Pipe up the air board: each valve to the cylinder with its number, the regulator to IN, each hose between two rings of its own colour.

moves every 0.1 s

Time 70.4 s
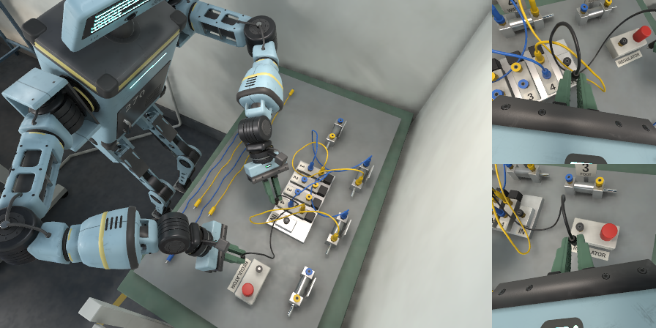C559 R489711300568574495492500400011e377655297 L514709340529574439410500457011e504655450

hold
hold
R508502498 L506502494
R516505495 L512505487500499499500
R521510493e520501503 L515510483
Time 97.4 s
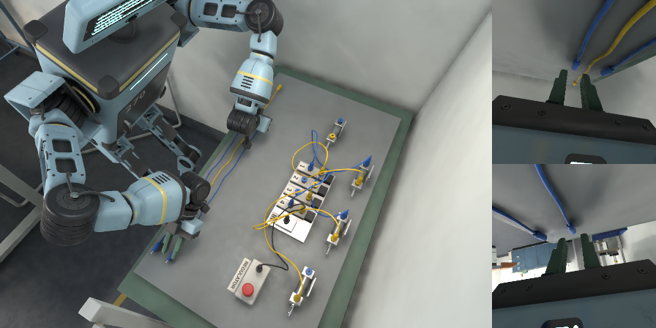C559 R435730307463566435587500450023e405648306 L509729434537567564414500550023e506645457

R499514499501500500500 L501514502
R500509499 L501509502
R500504499 L500504500
R500501500
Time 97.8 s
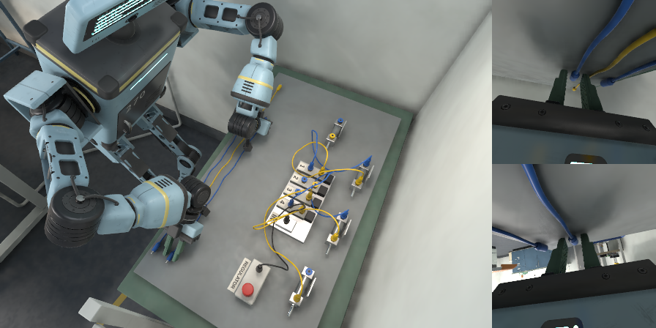C559 R435734307463567436587500450023e406650306 L509733434538567564414500550023e506648456

L500501500
R500501500500500500477 L500501500500500500477
hold
hold
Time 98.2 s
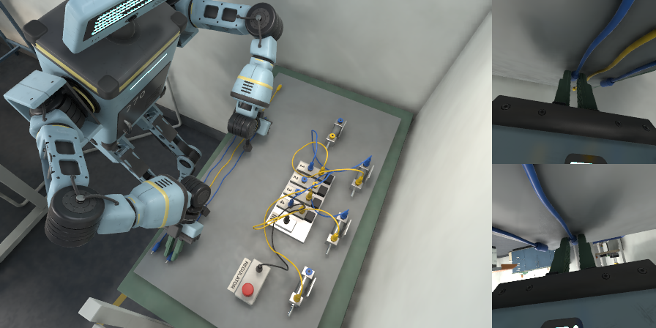C559 R435734307463567436587500450012e406651306 L509733434538567564414500550011e506648456

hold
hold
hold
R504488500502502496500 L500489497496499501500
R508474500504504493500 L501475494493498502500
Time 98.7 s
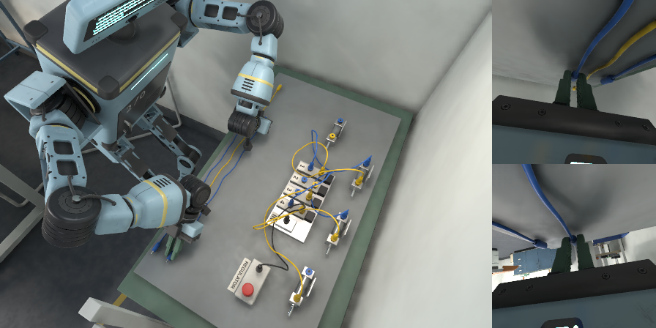C559 R436731307464569438586498448011e405650306 L509730433537569562413502550011e507647457

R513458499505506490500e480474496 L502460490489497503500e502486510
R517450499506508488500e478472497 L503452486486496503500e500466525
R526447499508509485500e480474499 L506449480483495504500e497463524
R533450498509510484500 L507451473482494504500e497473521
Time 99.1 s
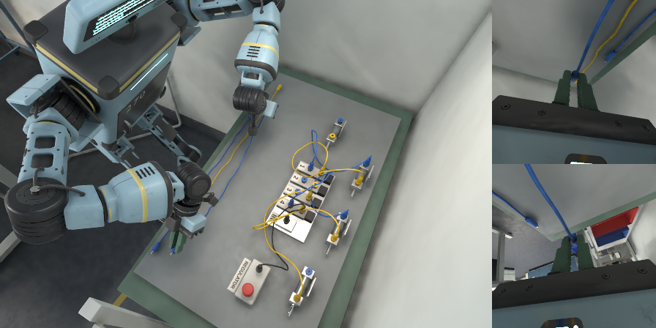C559 R443712307471580448579489439011e396639304 L511712427531581550411507544012e507633468

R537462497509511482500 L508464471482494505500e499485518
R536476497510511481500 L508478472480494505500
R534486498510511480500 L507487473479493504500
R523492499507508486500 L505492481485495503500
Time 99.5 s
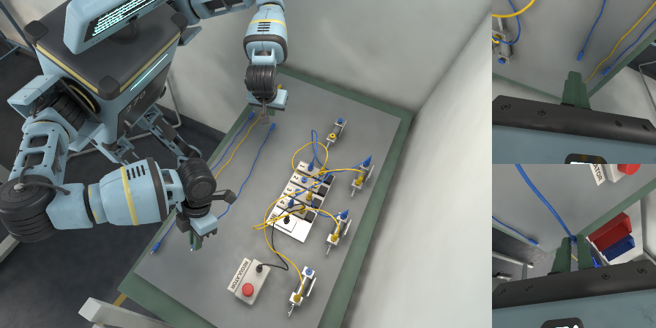C559 R460700305489593465561479423011e393636304 L514700414520595524406512531000e507630475

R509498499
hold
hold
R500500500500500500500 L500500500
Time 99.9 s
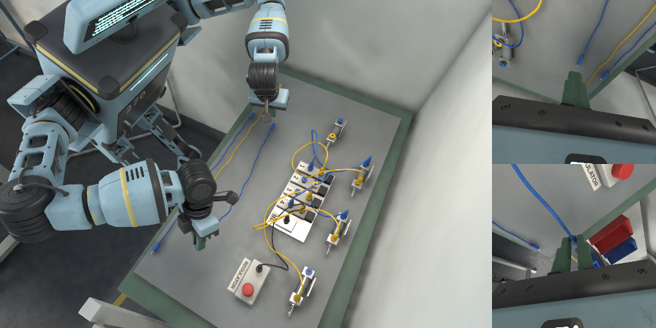C559 R461699305491594467559478423011e393636304 L514700413519596522406512531000e508630476

hold
hold
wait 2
L500504503504501499510
L501510507509501498517
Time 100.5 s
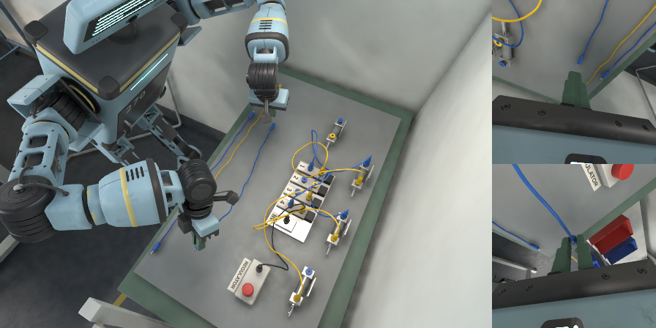C559 R461699305491594467559478423011e393636304 L514700414520595524406512532002e507630475

R500500500 L501515511514502498500
L501519513517503497507
L501522515520504496500
L502523516521504496500
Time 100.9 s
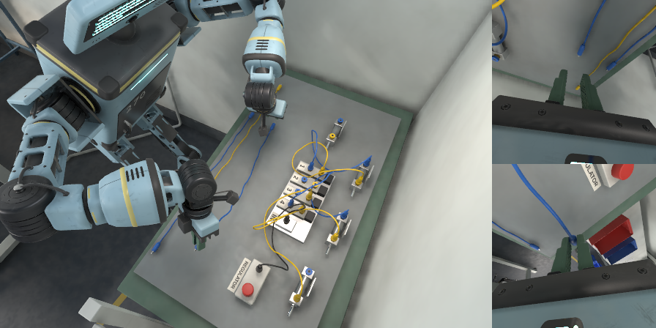C559 R461699305491594467559478423011e393636304 L515708419525586545408507538023e506634466

L501523515519503497500
L501520512517503497500
L501516509513502497500
L500512507509502498500
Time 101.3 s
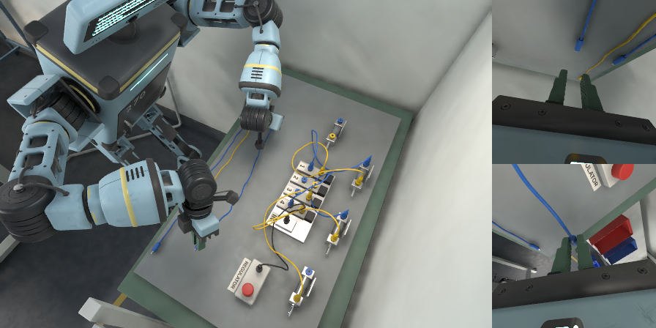C559 R461699305491594467559478423011e393636304 L515717425531570564409501542023e505641456

L500506504505501499500
hold
L501500500
hold
hold
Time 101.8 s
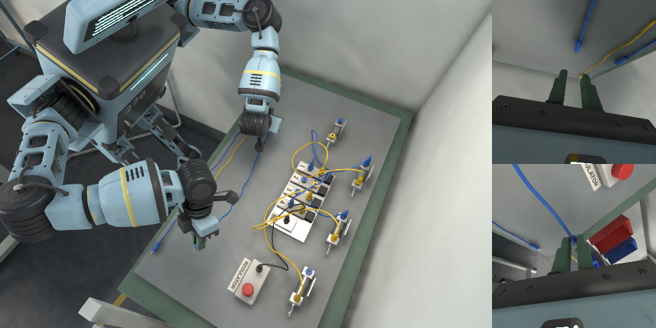C559 R461699305491594467559478423011e393636304 L516718426532567567410500543023e504642454

hold
L500508501
L501516502
L502522502500501500500
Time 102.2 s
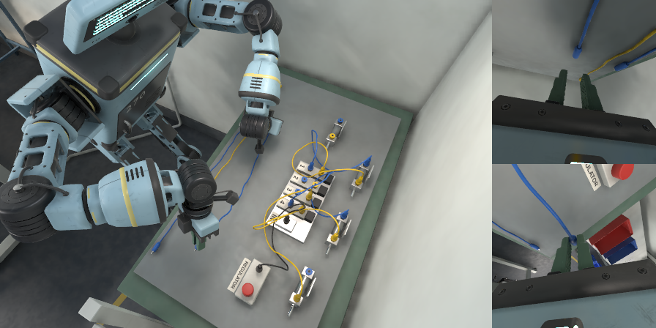C559 R461699305491594467559478423011e393636304 L516723426532567567410500543023e505644454

L502523502
L502521502e499510494
L501518502e499510494
L501513501
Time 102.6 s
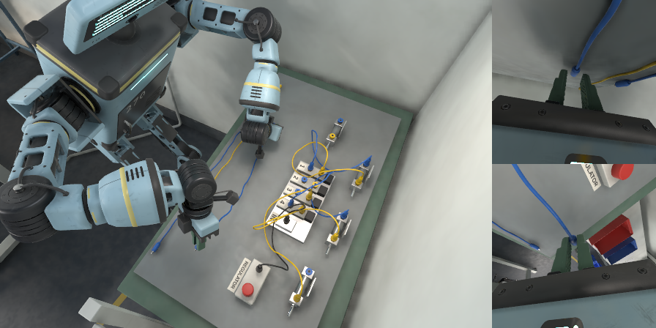C559 R461699305491594467559478423011e393636304 L517731427533567567410500544023e505649452

L501509502
L501504501500500500500
hold
hold
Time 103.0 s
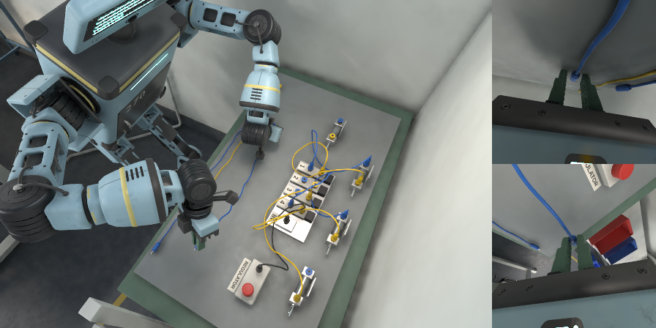C559 R461699305491594467559478423011e393636304 L517733427533567567410500544023e505651452

L500501500500500500477
hold
L500501501500500501500
hold
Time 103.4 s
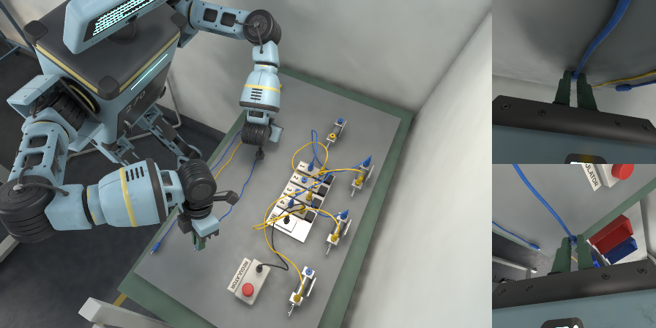C559 R461699305491594467559478423011e393636304 L517733427533567567410500544011e505651452

hold
hold
R503499500500501499500 L500489498497499501500
R506499500501501498500 L500475494493498501500
R509498499502501498500 L501460490488497502500
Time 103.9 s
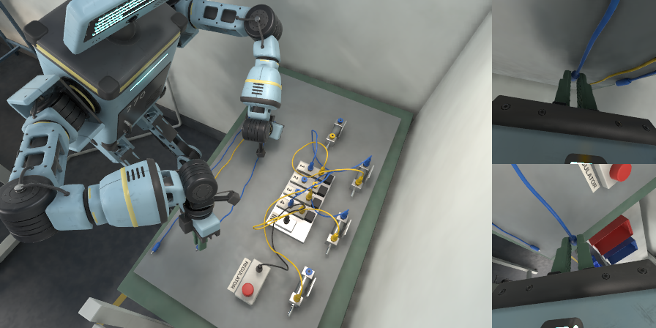C559 R463699305492594467558478422011e393636304 L517728426531570564410501543011e506647455

R513498499502502497500 L502451486486496503500
R521497498502502496500 L504446478483495503500
R527497497502503495500 L505449472481494504500
R529499497505505491500 L505463471478494504500e500482518
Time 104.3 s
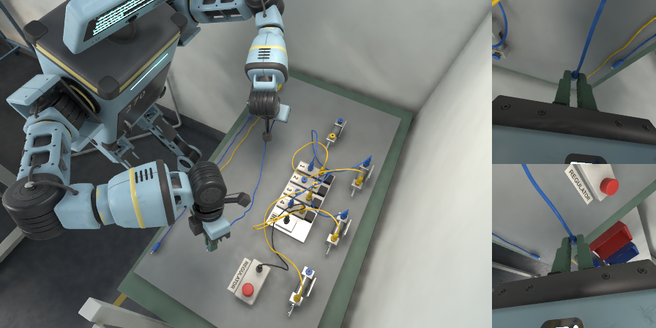C559 R471698304496595471554478419011e398637306 L518706417524586546407507535011e506634465

R527500498507508486500 L504479473477493504500e502490520
R525499498508509483500 L503488474476493504500
R526499498509510482500 L504491473475493505500
R529499498509510482500 L505495471475494505500
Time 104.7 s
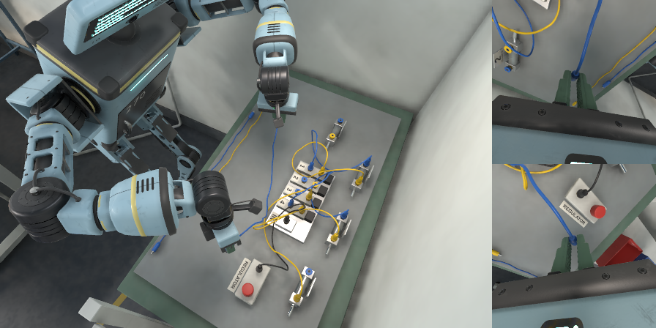C559 R483698303515597481538477410011e398640305 L520699405515598515403511522011e508633473

R531500498509510483500 L506498470476493504500
R531500498509510483500 L506499469476493504500
R531500497509510482500e501509498 L505500469475493504500
R530500497509510482500e501509498 L505501471475493504500
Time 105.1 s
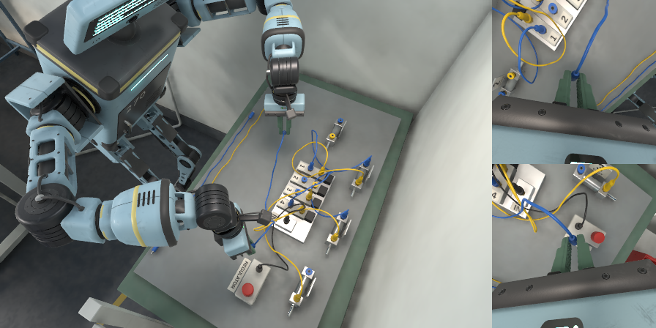C559 R496698302537592490518483403011e399644304 L522698392508598480401510508011e511638480

R528502497509510482500e500510497 L505501472476494504500
R527504497509510483500 L505503472476494505500
R528505497508509483500 L506504471477494504500
R535515496506507486500 L508514467481495503500e503521497
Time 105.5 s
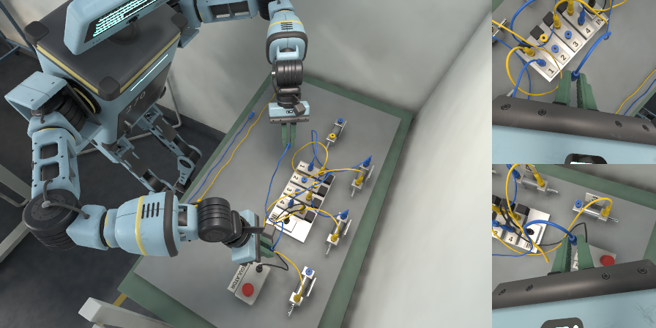C559 R508699301558581495500493400011e400650303 L525699380506585448400505496011e513647485

R540525494505506490500 L509523463485496503500
R533528495504504493500 L507525469489497502500
R521524497502503495500 L505521480492497501500
R509512499 L501511491495498500500
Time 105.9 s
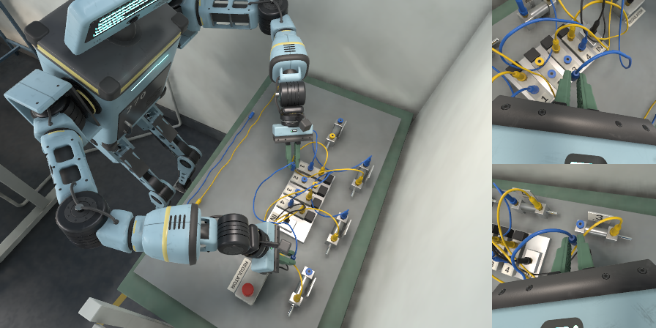C559 R522710299567574495493500400011e409658307 L528708367506575434400500491011e514656479

R502503500500500499500
R500500500
R500501500500500500500
L501501500
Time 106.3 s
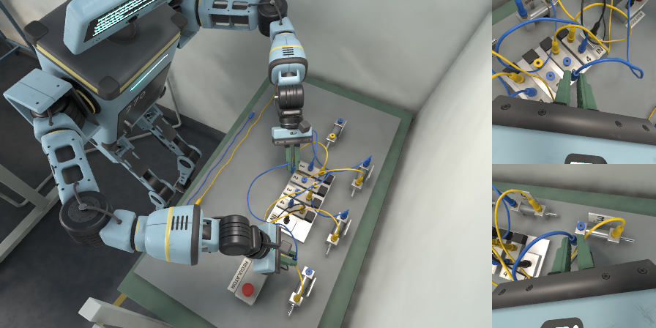C559 R523711299568573495492500400011e410659307 L528709366507573432400500490011e514657479

hold
hold
hold
hold
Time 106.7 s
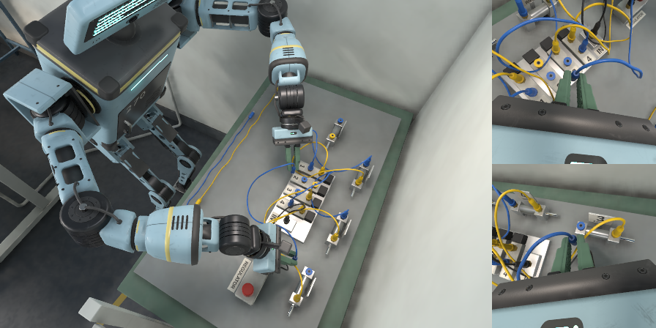C559 R523711299568573495492500400011e410659307 L528709366507574433400500490011e514657479

R508502497 L503502492
R516505493 L506505484
R521511492 L509510480
R521513491 L510513479
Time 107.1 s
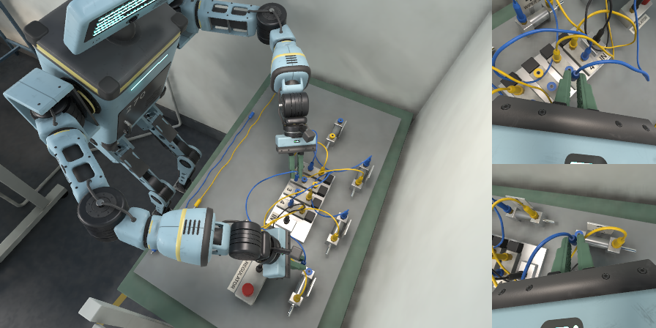C559 R530714296567574495493500400011e416662311 L531712360506574433400500490011e513659473

R517513493 L507513483
R511512495 L504511488
R505510498 L502509495
R502508499 L501508499
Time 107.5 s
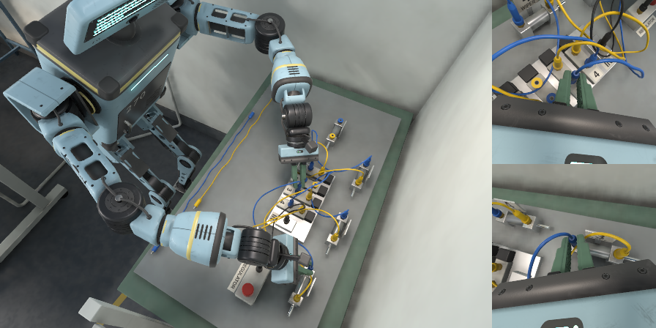C559 R534718294568573495492500400011e423667317 L533717355507574433400500490011e511664466

R500507500 L500508500
R500508500 L500508500
R499508500500500501500 L500508501501500500500
R498509500 L501510502
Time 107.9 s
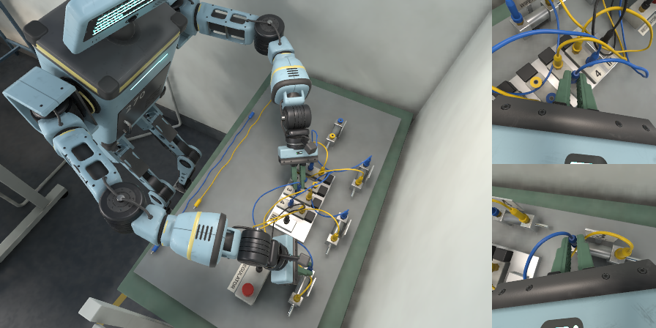C559 R534720294568573494492500400011e423668317 L533719355507573432400500490011e511665466

R499511500 L502511501
R501513501 L502513500503500501500
R501514499501500503500 L501514500
R500513498 L500513500
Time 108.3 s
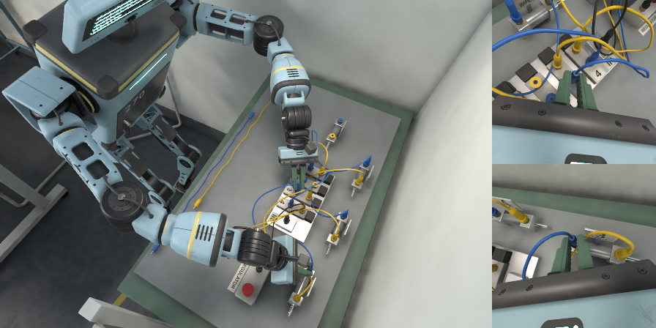C559 R534720294568573495492500400011e424669318 L533719355507573432400500490011e511666466

R500513499 L500514501
R499513500 L501514501
R499513500500500503500
hold
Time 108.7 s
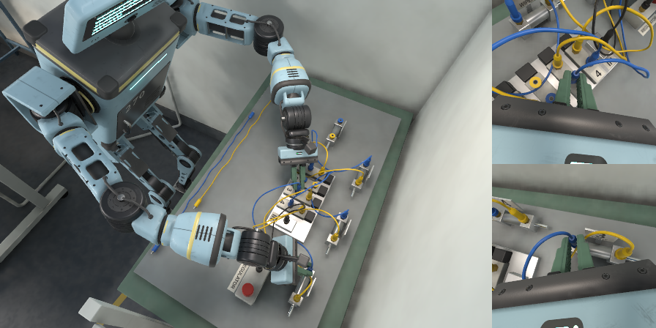C559 R534720294569572494492500400011e424669318 L533719355507573432400500490011e511666466

hold
R501512499 L501521502504500501500
R502510499 L501527502505500501500
R502508499500500502500 L500529502
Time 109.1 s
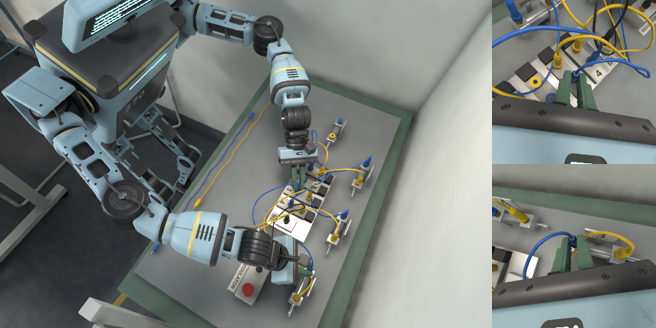C559 R534720294568573494492500400011e424669319 L533721355507572431400500490012e511667466

R502507499 L500529503506500501500
L500526503
R502509499 L500524503
R500518499501500503500 L501517501505500501500
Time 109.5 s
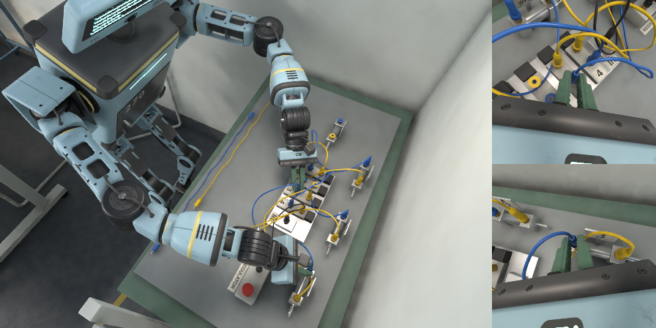C559 R534720294568573494492500400011e424669318 L533721355507572431400501490011e511667466

R498528500501500504500 L502509500504500501500
R497532500 L503506499
R497531500500500505500 L503505499502501501500
hold
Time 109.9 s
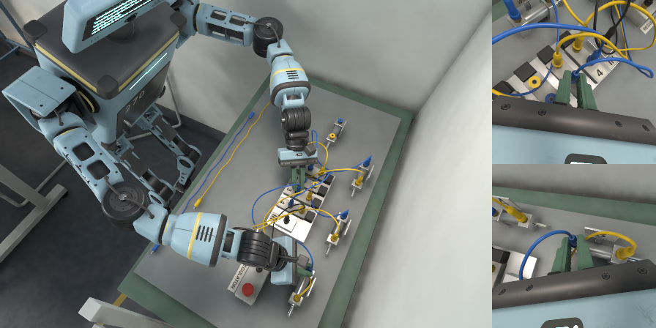C559 R534722294569572494492500400011e424670318 L533721355506573432400500491011e510667465

R497526500 L503504499
R498513500501500504500 L501501500
R499500500501500502500 L500498500
R500497500 L500497500
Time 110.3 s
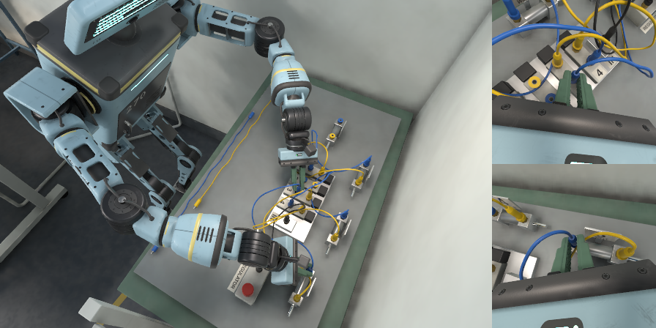C559 R534722294568573495492500400011e423669317 L533721355506574433400500491011e511667466

Le499494500
hold
hold
R499497500500500499512 L500497501499499500512
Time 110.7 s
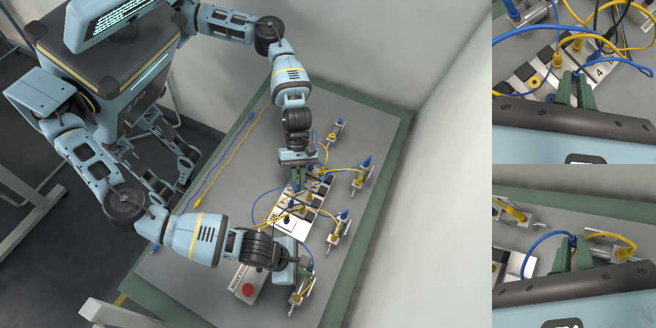C559 R534722294567574495492500400013e424669318 L533721355506574433400500491011e510665465

hold
L499499501500500500500
R500503501
R499501500 L500501501
